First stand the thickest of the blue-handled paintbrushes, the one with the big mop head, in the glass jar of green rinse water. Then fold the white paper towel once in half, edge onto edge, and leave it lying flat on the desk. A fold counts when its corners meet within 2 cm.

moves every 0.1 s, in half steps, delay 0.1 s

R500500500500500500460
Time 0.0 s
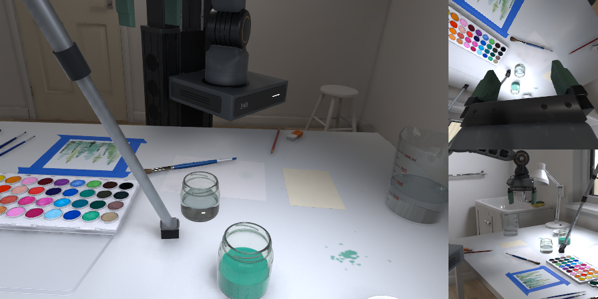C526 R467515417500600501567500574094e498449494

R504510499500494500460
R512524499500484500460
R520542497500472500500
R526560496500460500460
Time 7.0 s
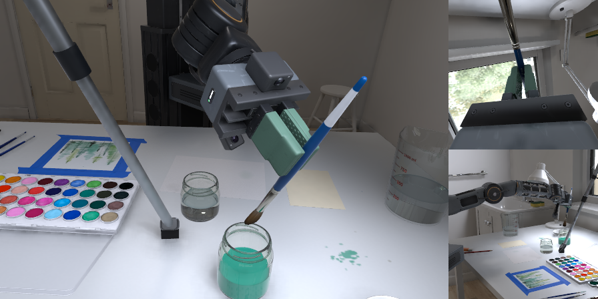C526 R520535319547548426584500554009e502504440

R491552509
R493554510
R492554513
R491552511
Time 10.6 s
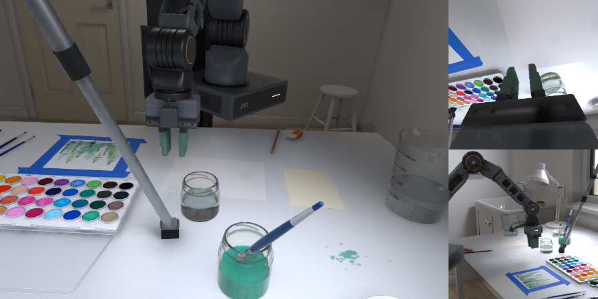C526 R479574400502600496600498493022e494468462

R486530528506502501500
R492514513
R498504504501500502500
hold
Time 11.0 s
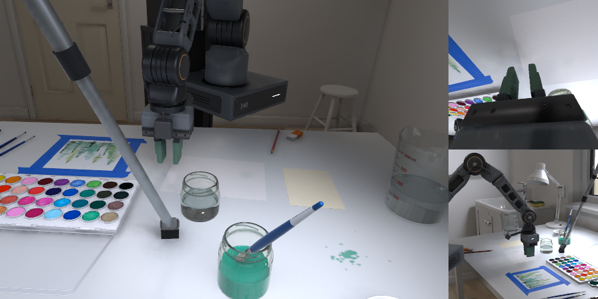C526 R476581406501600500600499491022e492470461

hold
hold
R500514500
R501528502499500498500
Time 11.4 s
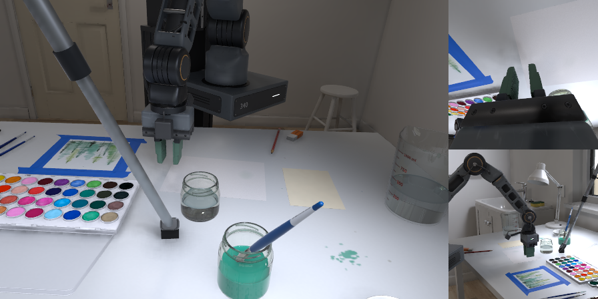C526 R476581406500600501600500491022e492470461

R501530502
R501522502
R502518499
R502518499
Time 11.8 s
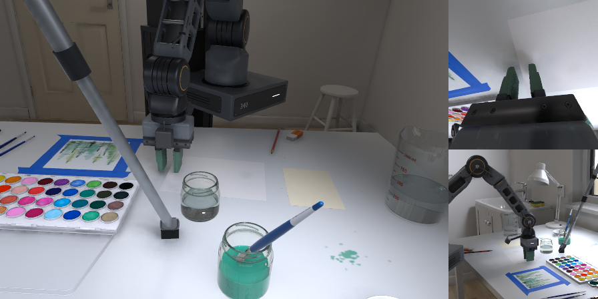C526 R476587407501600500600499491022e491473459

R500510500
hold
hold
R500508500500500500497
hold
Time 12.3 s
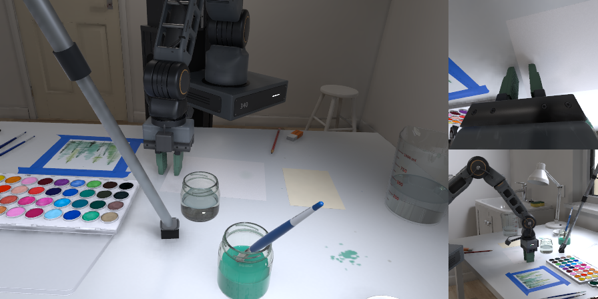C526 R477588406501600500600499491022e491474458

R500508500498500501496
hold
R498508501500500500497
hold
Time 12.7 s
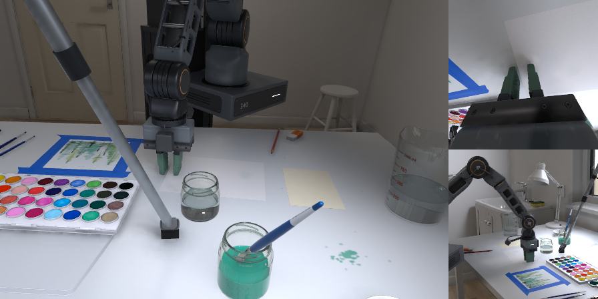C526 R477588406501600499600499492018e491473458

R498508501501500502497
hold
R498508501498500501497
hold
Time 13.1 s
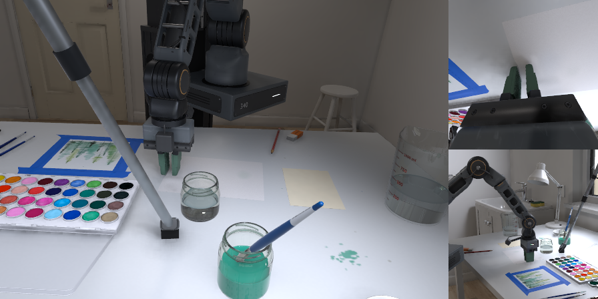C526 R477588406501600500600499491011e491473458

R498508501500500500497
hold
R498510501501500502497
hold
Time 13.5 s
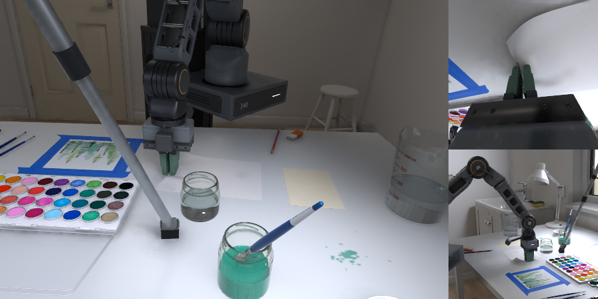C526 R477588406502600500600498491002e491474458

R501510502
hold
hold
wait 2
R500492503500500500522
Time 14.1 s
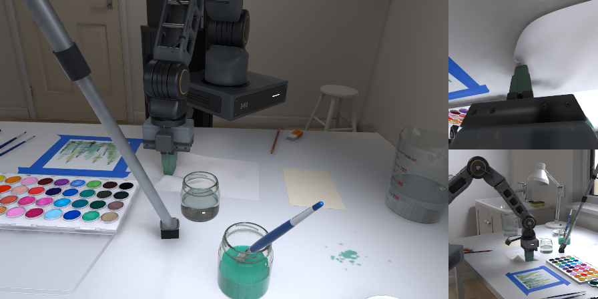C526 R476588406501600500600499491000e491474458

R497474502
R493464500
R493468500
R497482500
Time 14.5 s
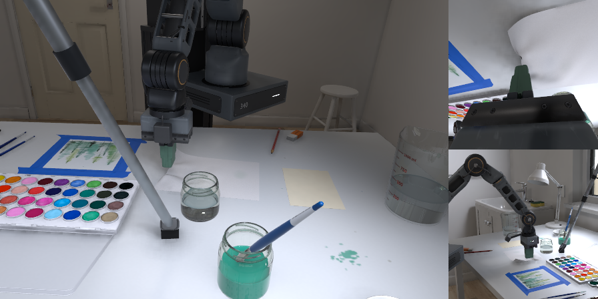C526 R475583407501600500600499491000e491471460

R500494500
hold
hold
hold
R501514502
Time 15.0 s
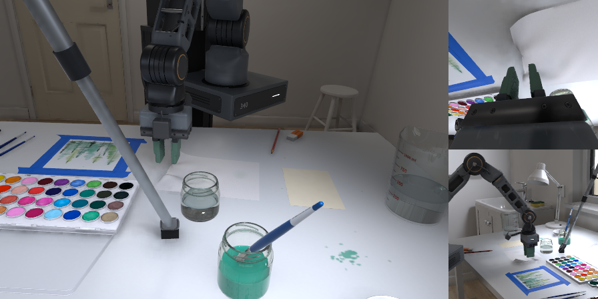C526 R475581407501600500600499491022e491470461

R504528502500502500500
R504530502
R503524500
R501520502
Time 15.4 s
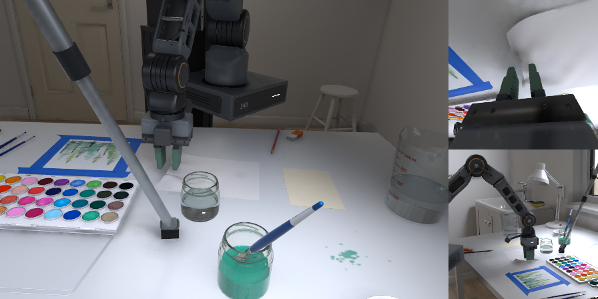C526 R476586407501600500600499490022e491472459

R501518502
R500510500
hold
hold
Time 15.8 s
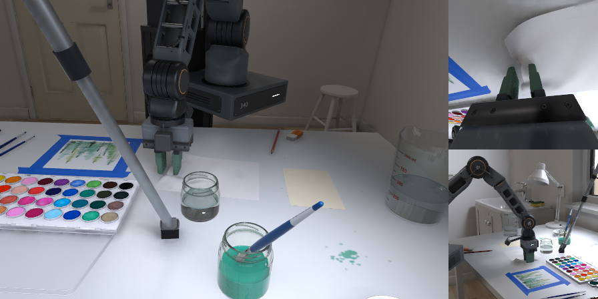C526 R476588407501600500600499491022e490473458

R500510500500500500497
hold
R500510500500500500496
hold
hold
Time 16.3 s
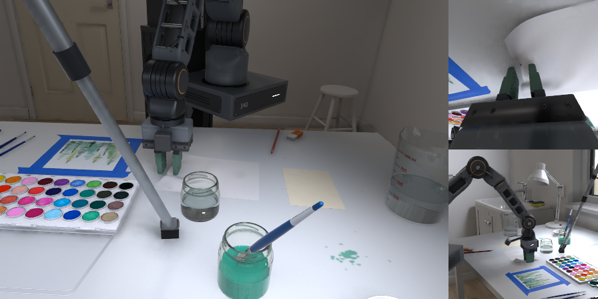C526 R476588407502600500600498491021e490473458

R498510501498500501497
hold
R498510501501500502497
hold
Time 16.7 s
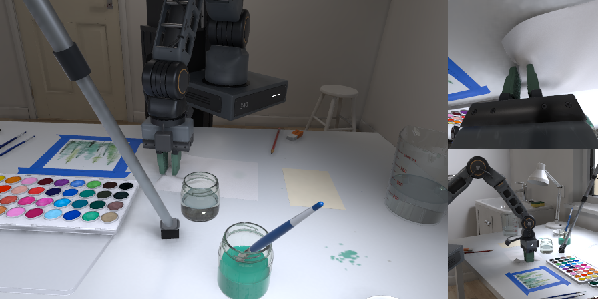C526 R476588407502600499600498491013e490473458

R498510501498500501497
hold
R498510501501500502497
hold
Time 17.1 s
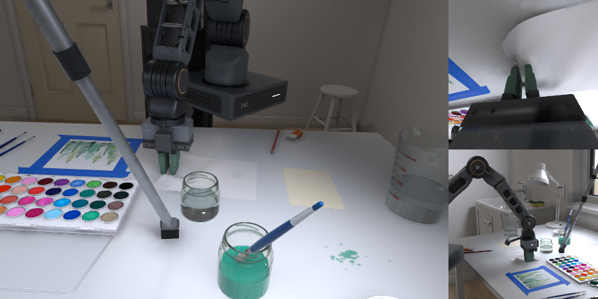C526 R476588407502600499600498491010e490473458

R498510501500500500497
hold
hold
hold
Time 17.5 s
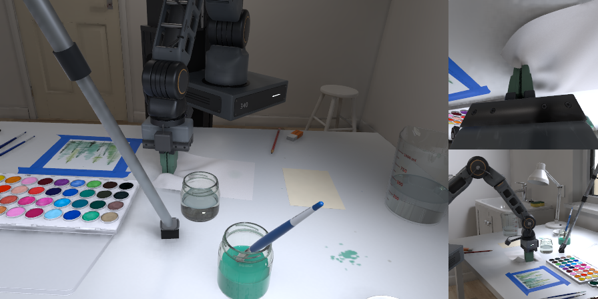C526 R476588407502600500600498491002e490473458

hold
R501494502500500503505
R503480500
R508464497500500507500
R515458497501500512500
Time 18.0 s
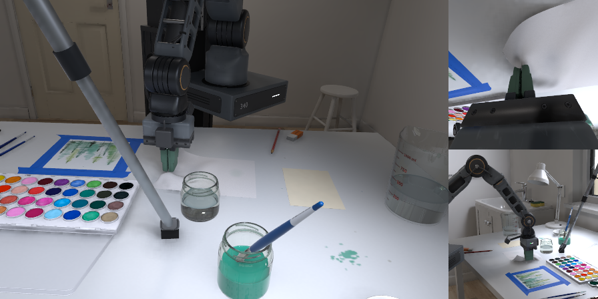C526 R477585407500600499600500490002e491472459

R520456497501500514500
R523458498502500516500
R520466497503500515500
R514476499501500512500
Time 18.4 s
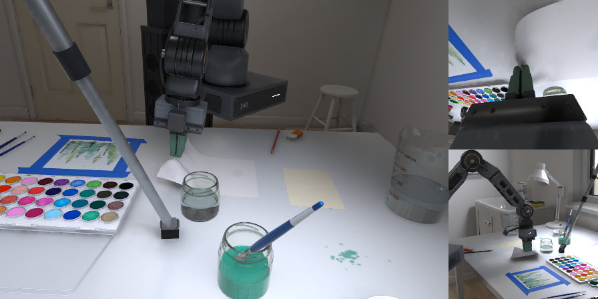C526 R481576406489599501599511491002e497467463

R507488500
hold
hold
hold
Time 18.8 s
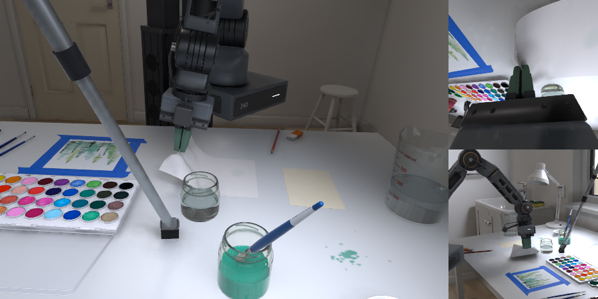C526 R482574406485599501598515491002e499465465

hold
R517490500501498509500
R537478500502494516500
R557474500502492523500
R567480500501494529500
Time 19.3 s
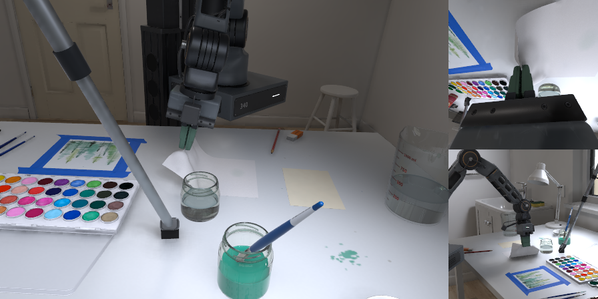C526 R486572406479598501598521493002e502464465

R574494500502496530500
R576506499501500529500
R570518498500500527500
R566526499501500524500
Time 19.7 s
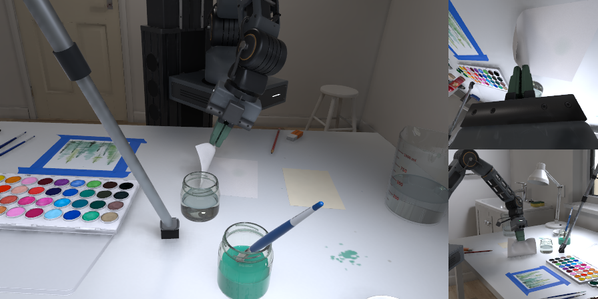C526 R504570405456590502590544496002e517467463

R557532500501500522500
R547532500501500519500
R534528500501500514500
R524522499500500510500
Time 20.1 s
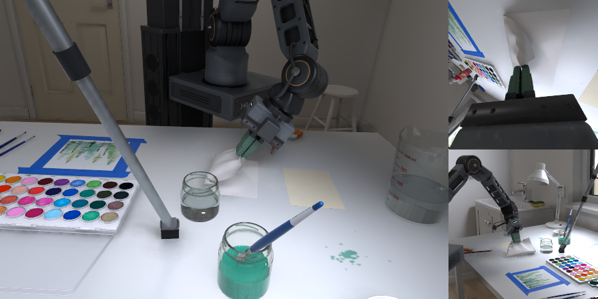C526 R515576405442582503581558497002e527475458

R513512501
R503504500
hold
hold
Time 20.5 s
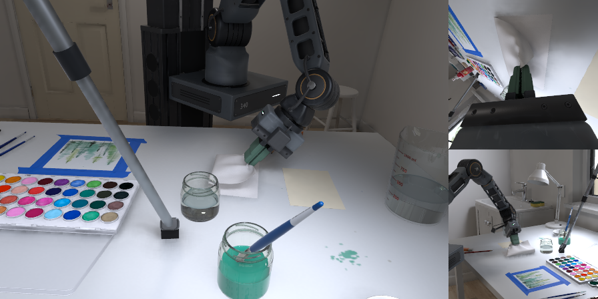C526 R518579405440580503580560497002e529477457

hold
hold
R498498501508498497500
R498496501514496492500
R497492500522494489500
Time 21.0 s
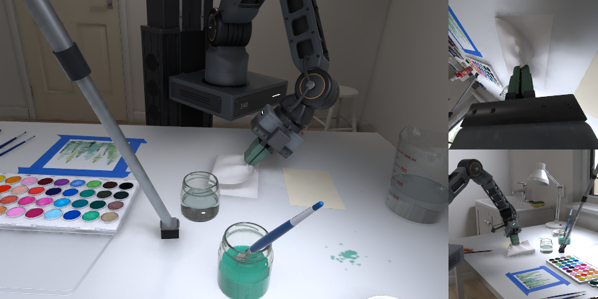C526 R517578405441581505581559500002e528477457

R497492502525492487500
R497492502527490486500
R497492502527492486500
R497492502528492484500
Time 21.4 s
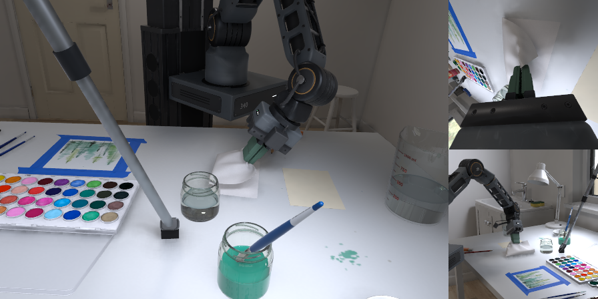C526 R517577405448584515586550513002e525477456

R497492502529492486500
R495492504528492487500
R495494504527492486500
R497494502523492488500
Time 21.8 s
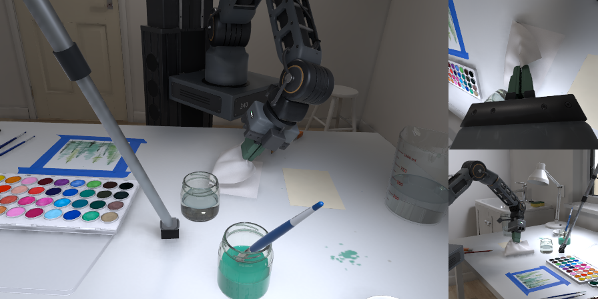C526 R516575406456585530589536527002e523479454

R498494501520494490500
R498496501516496491500
R498496501510496493500
hold
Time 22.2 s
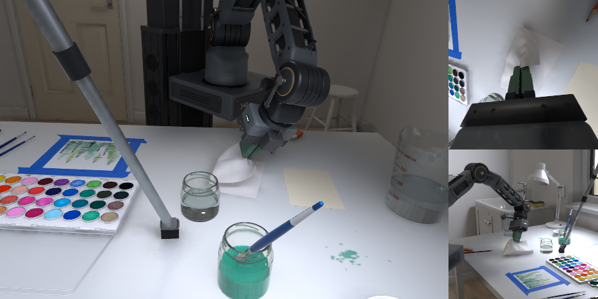C526 R516574406463583542590522537002e521482451

R500500500
hold
hold
R498518501
R497534500
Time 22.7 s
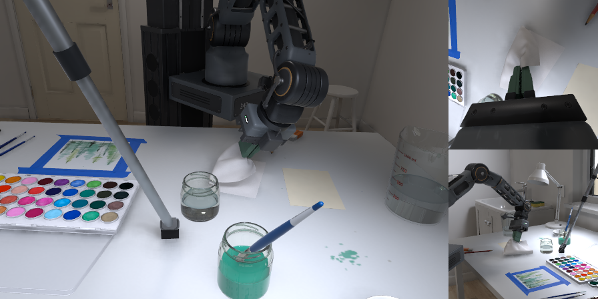C526 R516574406463583542590521537002e521482451

R491536494
R485526489
R482520486493500498500
R480516483488500497500
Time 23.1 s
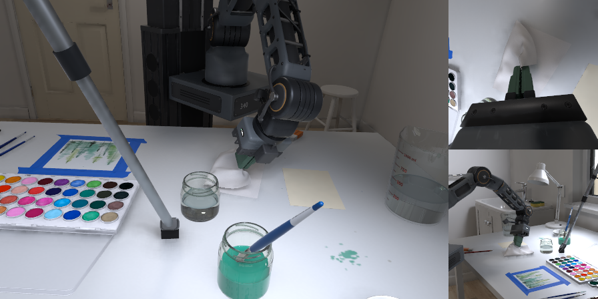C526 R514580405463583543590521537002e520486449

R481512487488500497500
R485508489490500497500
R494504495494500499500
R499500498497500500500
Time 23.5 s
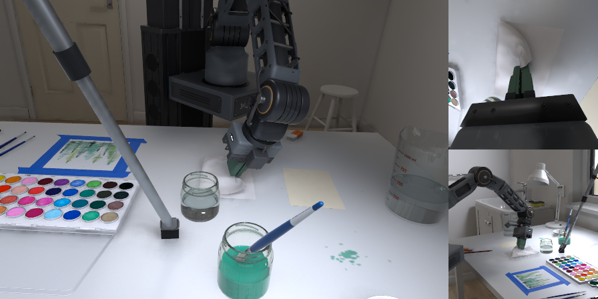C526 R509583402465587535591522535002e517486448

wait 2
R500500500
hold
R500498500498500501500
R500494500492500506500
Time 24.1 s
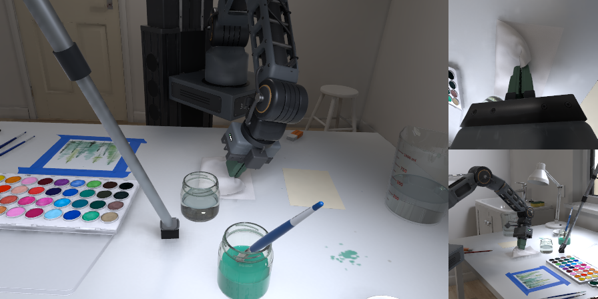C526 R509583402465587534591523535002e517485449

R498488501487500512500
R498482501481500519500
R498478501475502523500
R498480501473502524500
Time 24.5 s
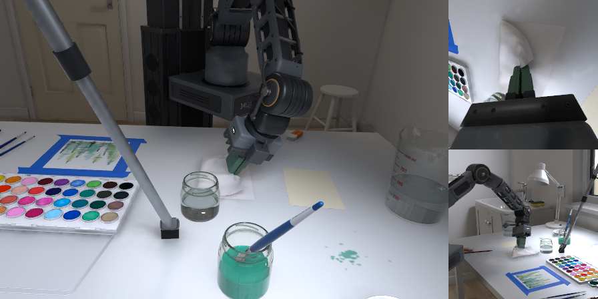C526 R509581402457587526588534532002e519482451

R498482501474504526500
R498486501476506528500
R500488500476506528500
R500490500477506529500
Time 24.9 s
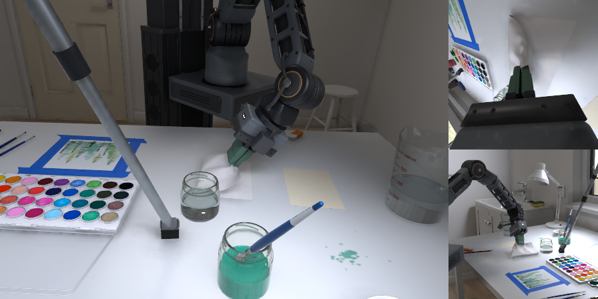C526 R509577402441580512580556521002e523478455

R498492501478506528500
R498492501481506524500
R498492501483504520500
R500494500487504517500
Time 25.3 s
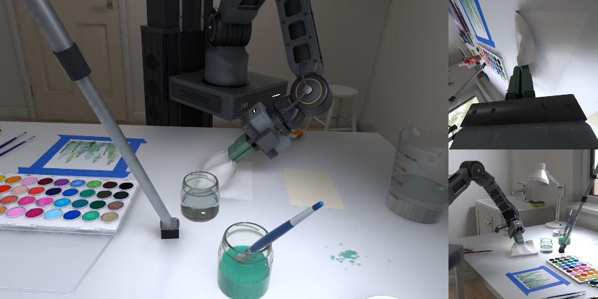C526 R508575402426568502567573507002e528479455

R500496500491502511500
hold
R500500503498500501500
hold
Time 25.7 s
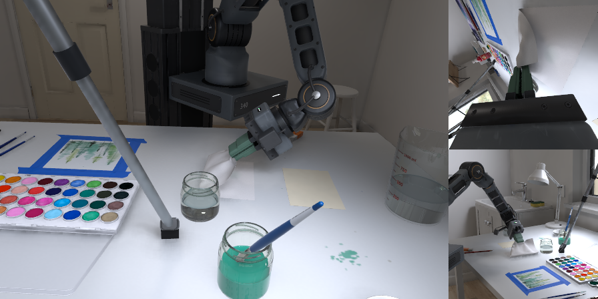C526 R508574402421561499561579501002e529480455

R500500500
hold
hold
R500500500500500500511
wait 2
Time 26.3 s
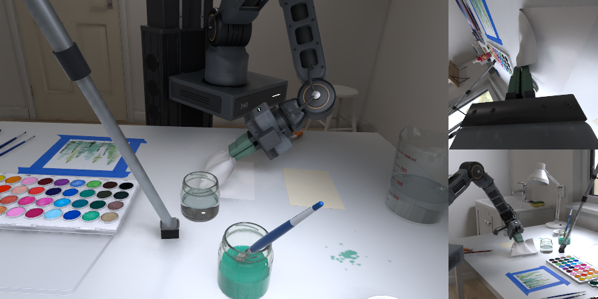C526 R508574403421561499561579500002e529480455

hold
hold
hold
hold
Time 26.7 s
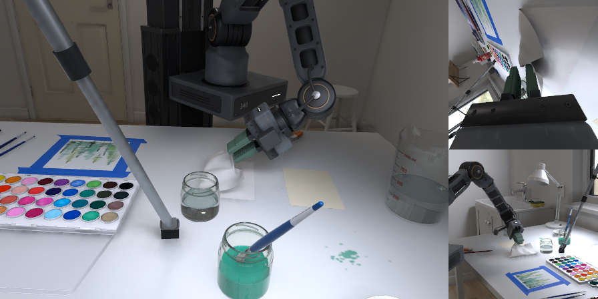C526 R508574403421561499561579500013e529480455

hold
hold
hold
hold
R509504499507496500500
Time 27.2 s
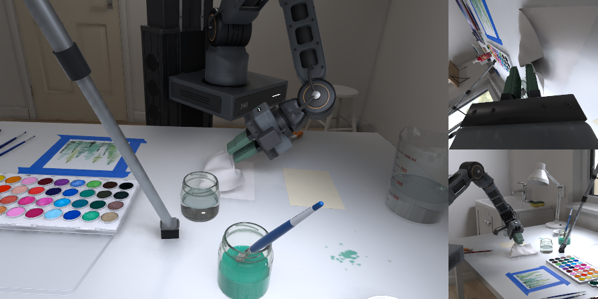C526 R508574403421561499561579500013e529480455

R519506499516492498513
R524510499522488496500
R526514501525486497500
R524516499523486498500
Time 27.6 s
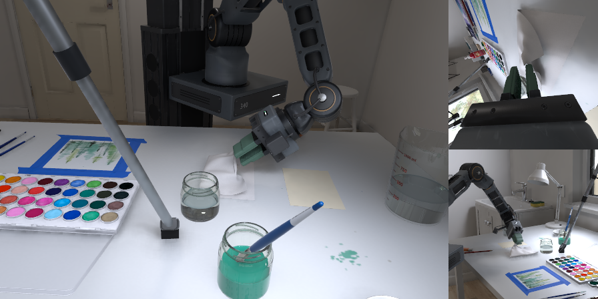C526 R512576402422562501562577515013e531482455

R522514499520486497500
R516508501515490497500
R508506501509494499500
R504504499504498499500
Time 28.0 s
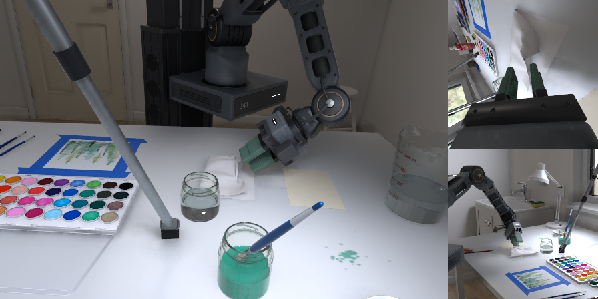C526 R517578402423564503561573530026e533485454

hold
R500498500500500500500
hold
hold
